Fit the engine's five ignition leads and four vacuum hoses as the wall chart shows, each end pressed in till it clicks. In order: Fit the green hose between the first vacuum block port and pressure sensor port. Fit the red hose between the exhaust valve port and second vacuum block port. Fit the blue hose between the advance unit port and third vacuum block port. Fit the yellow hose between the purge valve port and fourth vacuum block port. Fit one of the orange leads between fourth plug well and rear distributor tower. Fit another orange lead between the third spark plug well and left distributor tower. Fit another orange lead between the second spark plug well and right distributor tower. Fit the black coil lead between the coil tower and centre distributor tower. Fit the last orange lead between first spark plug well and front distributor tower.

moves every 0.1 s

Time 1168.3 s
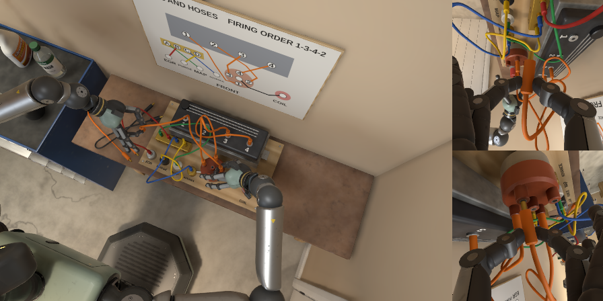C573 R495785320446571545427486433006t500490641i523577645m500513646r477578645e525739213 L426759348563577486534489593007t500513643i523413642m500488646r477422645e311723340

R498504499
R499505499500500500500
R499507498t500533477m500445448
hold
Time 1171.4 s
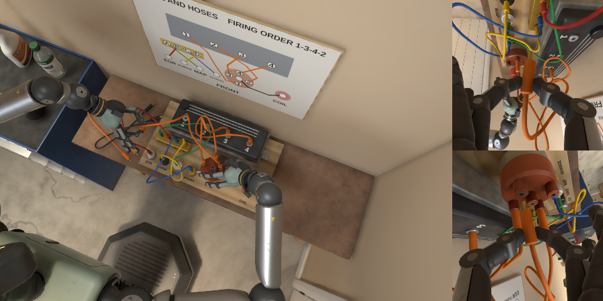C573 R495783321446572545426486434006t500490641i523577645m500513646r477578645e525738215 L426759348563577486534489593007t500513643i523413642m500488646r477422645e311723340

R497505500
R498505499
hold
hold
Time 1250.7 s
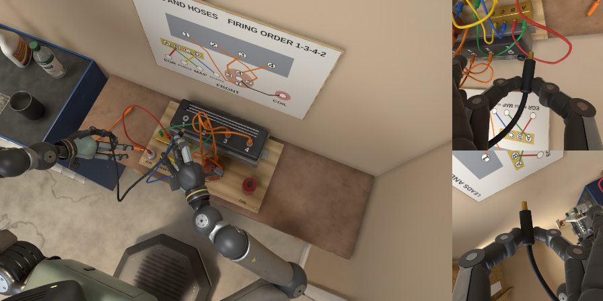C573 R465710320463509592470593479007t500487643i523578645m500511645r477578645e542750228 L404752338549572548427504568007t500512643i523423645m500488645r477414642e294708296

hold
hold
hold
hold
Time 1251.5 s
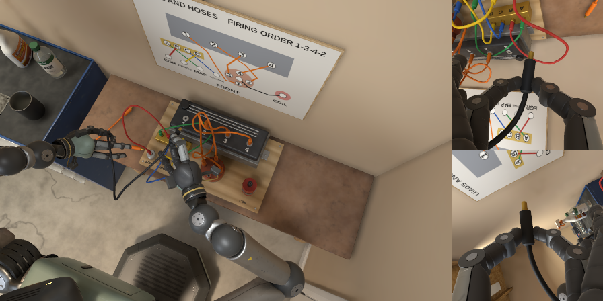C573 R464710321463509592470593479007t500487643i523578645m500511645r477578645e541750228 L402752339550572548427505568007t500512643i523423645m500488645r477414642e294707296

hold
hold
R508499495499501501500
R517499492498502502500 L501499498
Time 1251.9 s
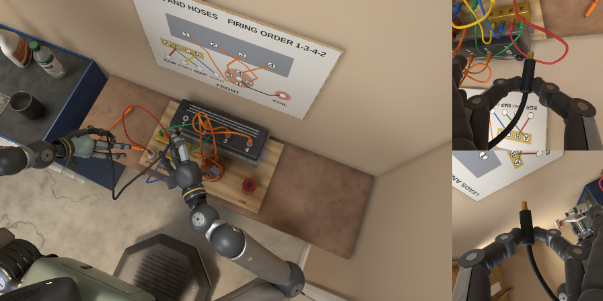C573 R465710320463509592470593479007t500487643i523578645m500511645r477578645e542750227 L402752339550572548427505568007t500512643i523423645m500488645r477414642e294707296

R527499489497504502500 L506499496500498500500
R533498487496505503500 L514499493500497500500
R538499487495505504500 L522500490500496500500
R540499488495505504500 L529501488500496499500
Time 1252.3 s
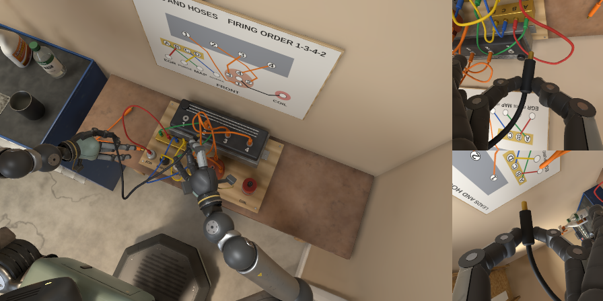C573 R478710316469513594464590475007t500487643i523578645m500511645r477578645e547747215 L407752337548572550425505566007t500512643i523423645m500488645r477414642e300702300

R540499490495505504500 L534501486500496499500
R539499491495505504500 L537501485500496499500e548471519
R539499492495506504500 L537502485500496500500e552471516
R539499492495506504500 L537503484500496500500e554474513
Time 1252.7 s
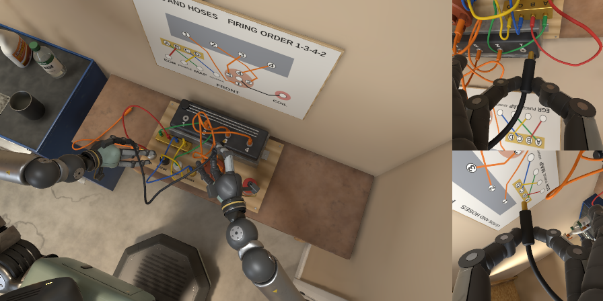C573 R496710312475519595457586472007t500487643i523578645m500511645r477578645e550744202 L423753331545572553421505561007t500512643i523423645m500488645r477414642e319691308

R538501494494505504500 L537503484500496499500e556478510
R539503495494505504500 L537502485500496499500e556480506
R539506496495506504500 L537503485499496499500e556475497
R539508497495506504500 L538503484499496499500e556476491
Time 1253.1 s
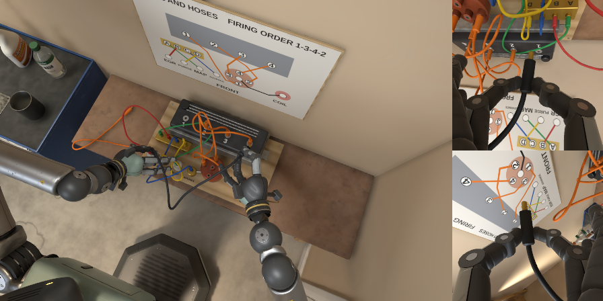C573 R513712310482525595449580469007t500487643i523578645m500511645r477578645e550742192 L439755325542572555417506556007t500512643i523423645m500488645r477414642e344680310

R539508498495506504500 L537503484500496499500e556483491
R538510500495506504500 L537504484500497499500e554486487
R537511502495506504500 L536505486500497499500e552485482
R536511502495505503500 L534507487500496499500e549492483
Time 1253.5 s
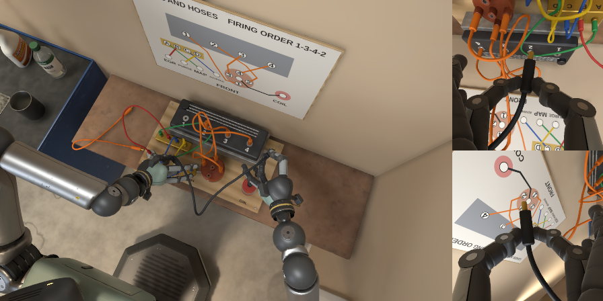C573 R531716310488531594441574468007t500487643i523578645m500511645r477578645e550741187 L456757318540572557414507551007t500512643i523423645m500488645r477414642e368672304

R535511503495505503500 L532509486500496499500
R535512504495506504500 L531512486499496499500
R534513506495506504500 L529517486499496499500
R533515506495506503500 L528524486500497499500
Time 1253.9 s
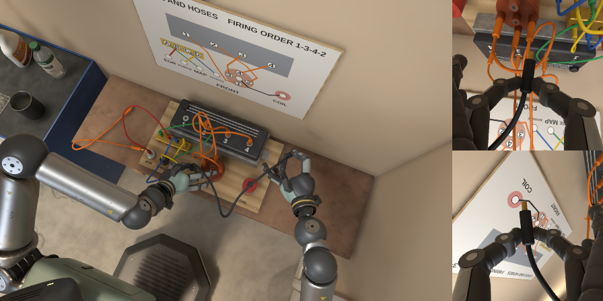C573 R547722312493538592435568467007t500487643i523578645m500511645r477578645e550741188 L470763313536572559411508545007t500512643i523423645m500488645r477414642e387674299

R529513505495505503500 L526527491
R521509504496504502500 L522526497t500464476m500552449e530517494
R509505503498502501500 L511516499500500500500e517510496
R501500500
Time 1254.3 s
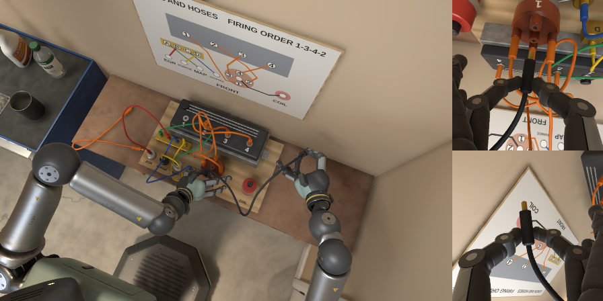C573 R557727314497542590431564467007t500487643i523578645m500511645r477578645e551741192 L480774311535572560410508544007t500512643i523423645m500488645r477414642e400681296

hold
L498498499
hold
hold
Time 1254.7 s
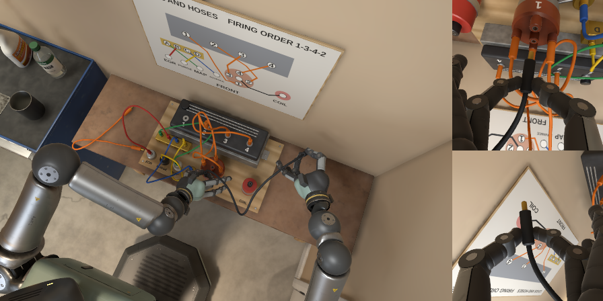C573 R557727314497542590431564467007t500487643i523578645m500511645r477578645e551741192 L480774310536572560410508544007t500512643i523423645m500488645r477414642e400681296

R498500500 L499500500
L498500501
R497499500
hold
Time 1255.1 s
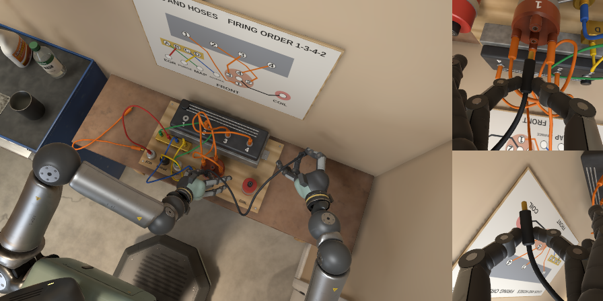C573 R557727314497543590431564467007t500487643i523578645m500511645r477578645e551741192 L480774311535572560410508544007t500512643i523423645m500488645r477414642e400681296

hold
hold
hold
L498504501
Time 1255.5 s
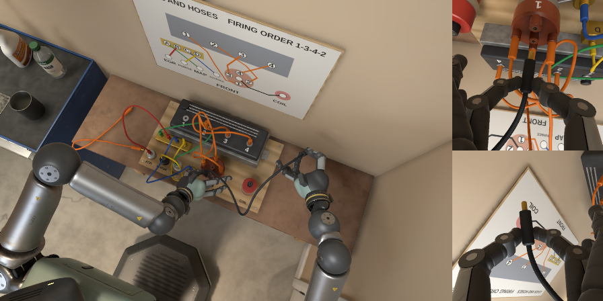C573 R557728315497542590431564467007t500487643i523578645m500511645r477578645e551741192 L480774311536572560410508544007t500512643i523423645m500488645r477414642e400681296

L498509503
L500512506
L501512508501500499500
L502511509
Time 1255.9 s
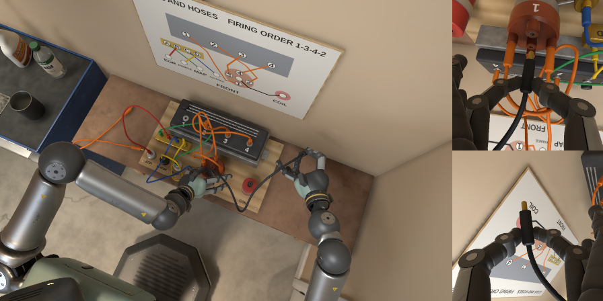C573 R557728315497543590431564467007t500487643i523578645m500511645r477578645e550741192 L480780314536571560410508544007t500512643i523423645m500488645r477414642e401684298

L503507510
L504504512
L505503513
L506501512501500499500
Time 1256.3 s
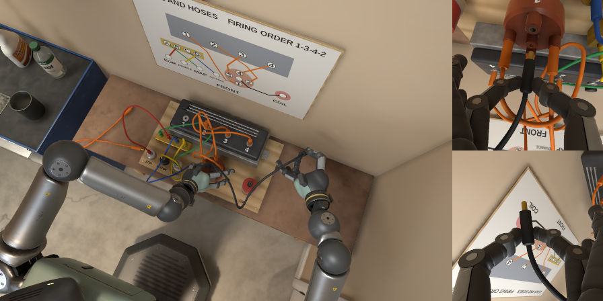C573 R557727315497543590431564467007t500487643i523578645m500511645r477578645e551741192 L483782319536571560410508544007t500512643i523423645m500488645r477414642e402688300

L505499510
L503499505
L500499501
Lt500463473m500552452
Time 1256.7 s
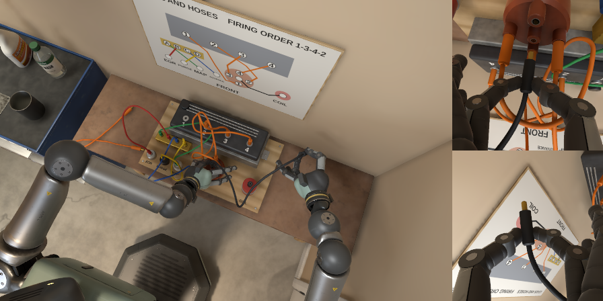C573 R557727314497542590431564467007t500487643i523578645m500511645r477578645e551741192 L485782321536571561410508544007t500512643i523423645m500488645r477414642e402689300

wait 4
L498499499
hold
hold
hold
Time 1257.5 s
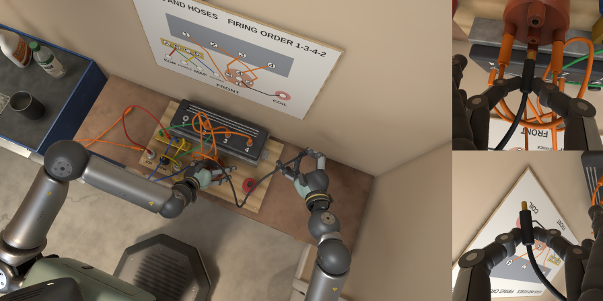C573 R557728315497542590431564467007t500487643i523578645m500511645r477578645e550741192 L485782321536571561411508544007t500512643i523423645m500488645r477414642e402689300

L499502501498500501500
L499506501496500502500e500503502
L499508501496500502500
L499507500
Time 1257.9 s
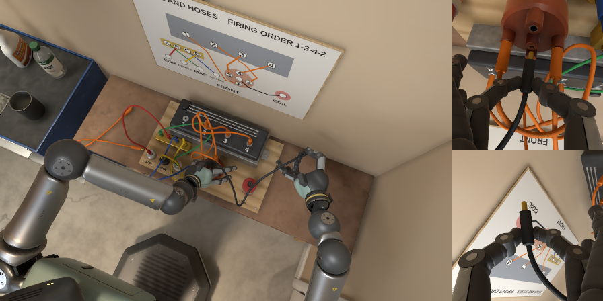C573 R557727315497542590431564467007t500487643i523578645m500511645r477578645e551741192 L485785322535574558410508544007t500512643i523423645m500488645r477414642e402689301

L499504499
L499501499
hold
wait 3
L498501499
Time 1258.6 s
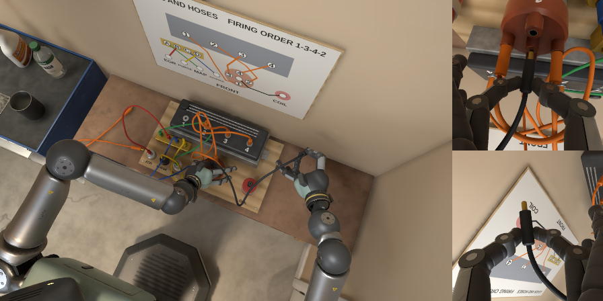C573 R557728315497543590431564467007t500487643i523578645m500511645r477578645e550741192 L485786322535574558410508544007t500512643i523423645m500488645r477414642e402690301

L498502499
L499503500
L499503500
L498502499
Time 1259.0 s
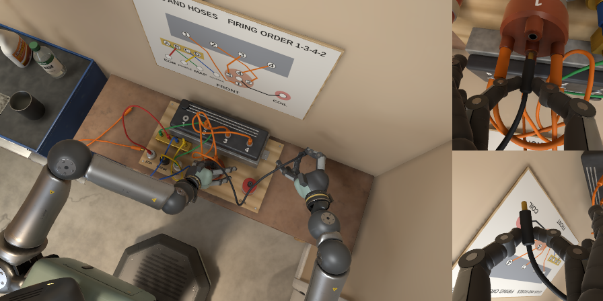C573 R557728315497543590431564467007t500487643i523578645m500511645r477578645e550741192 L485787322535574558410508544007t500512643i523423645m500488645r477414642e403691301

L498501499
hold
hold
hold
L498503500
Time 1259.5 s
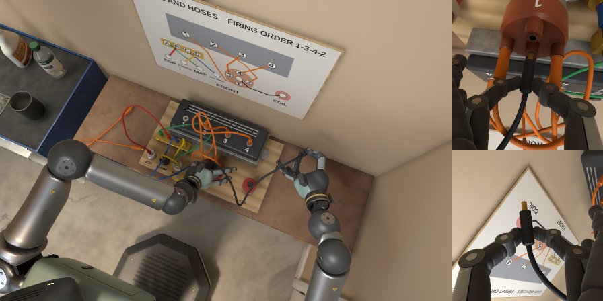C573 R557727314497542590431564467007t500487643i523578645m500511645r477578645e550741192 L485787322535574558410508544007t500512643i523423645m500487645r477414642e403691301

L499505500
L498510499
L498514498
L498515499
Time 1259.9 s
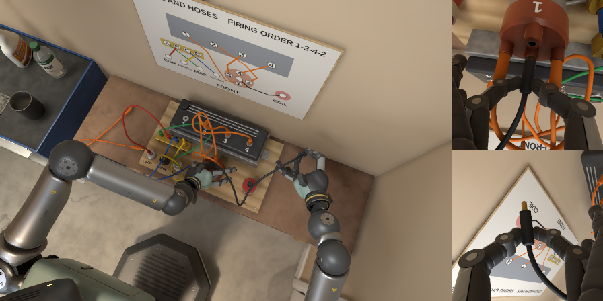C573 R556727314497542591431564467007t500487643i523578645m500511645r477578645e550741192 L485789321536573558410509544007t500512642i523423645m500487645r477414642e403693302

L498518499
L498518500
hold
hold
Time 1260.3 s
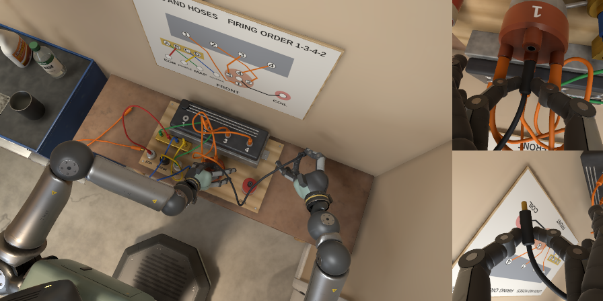C573 R556727314497542591431564467007t500487643i523578645m500511645r477578645e550741192 L484790321536573559411509544007t500511642i523423645m500487645r477414642e403694302

L499513500
L499508501
L499504501e503499497
L499503501
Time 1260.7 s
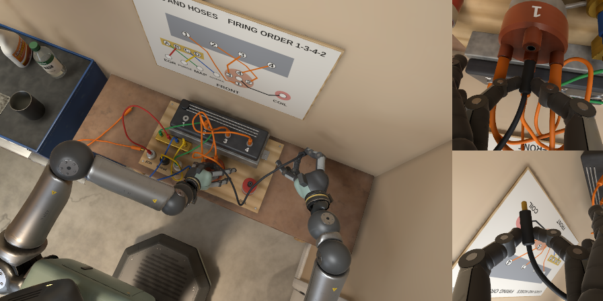C573 R557728315497542590431564467007t500487643i523578645m500511645r477578645e550741192 L484790321536573558411509544007t500511642i523423645m500487645r477414642e403693302

L499503501
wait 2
Lt500467478m500550458
Lt500484492m500527486
Lt500501500m500501500
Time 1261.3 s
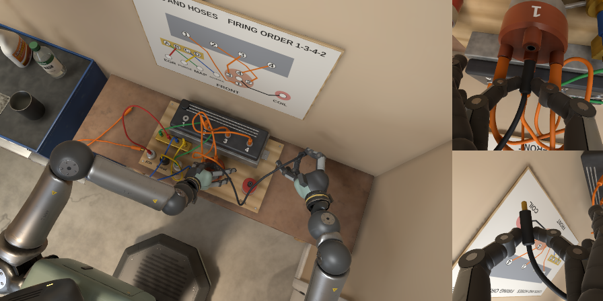C573 R557727314497542590431564467007t500487643i523578645m500511645r477578645e551741192 L484790321535574558411508544007t500512642i523423645m500487646r477414642e403693302

Lm500500501
Lt500501500m500501500
Lt500501500m500500499
Lt500501500m500500499
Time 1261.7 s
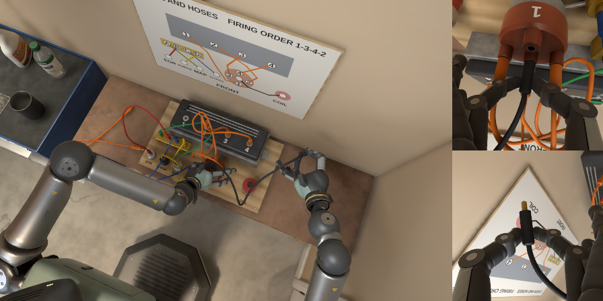C573 R557727314497542590431564467007t500487643i523578645m500511645r477578645e550741192 L485790321535574558410508544011t500513642i523423645m500485646r477414642e404693302

Lt500501500m500499499
Lt500502500
L493500492
L484497479
L472485473t500501500m500501500
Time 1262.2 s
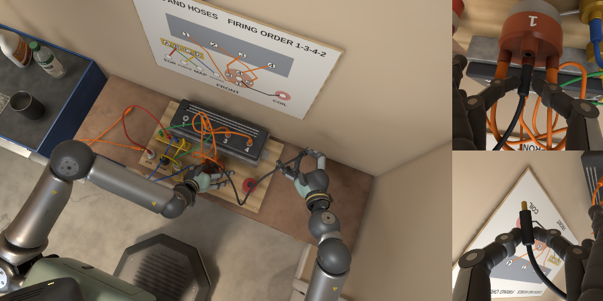C573 R557728315497543590431564467007t500487643i523578645m500511645r477578645e551741192 L482790318535574557410508544013t500515642i523423645m500484646r477414642e403692301

L461473475t500502502i500489494m500499501r500493495
L454465485499499499500t500503502i500483491r500488491e466470502
L452462496498499497500t500504502i500485492m500498501r500488491e452469506
L453459506495499495500i500487492r500490492
